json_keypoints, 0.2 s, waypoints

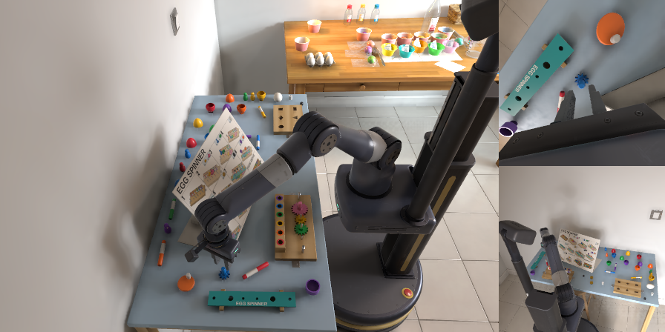R 557 375 71, -1 -1 -100, 90 -44 -1, 28. Base. Camera 407 874 957, 8 -71 -70, -100 -6 -5
{"arm": {"points": [558.3, 375.6, 191.1, 535.2, 385.6, 71.3, 578.5, 364.2, 70.9]}, "base": [0.0, 0.0, 0.000]}

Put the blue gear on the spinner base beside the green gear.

{"arm": {"points": [560.5, 376.8, 188.1, 537.9, 387.3, 68.2, 581.2, 365.9, 67.9]}, "base": [0.2, 0.0, 0.000]}
